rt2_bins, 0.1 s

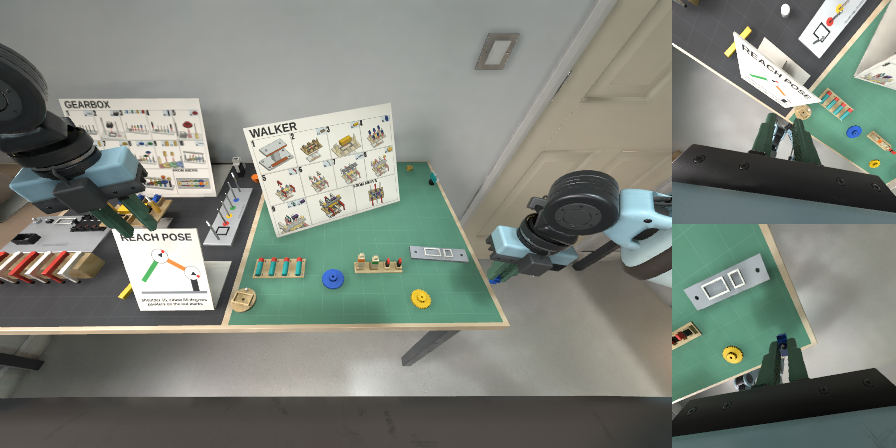R 420 -341 882, 1 0 -100, -22 -98 0, 11. L 433 328 1025, 1 0 -100, 41 -91 1, 24. Base. Head 0 49. Camera 192 0 1307, 66 0 -76, 0 -100 0

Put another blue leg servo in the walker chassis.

0 128 128 138 128 128 128 255 128 128 128 128 128 128 199 128 128 128 128 128
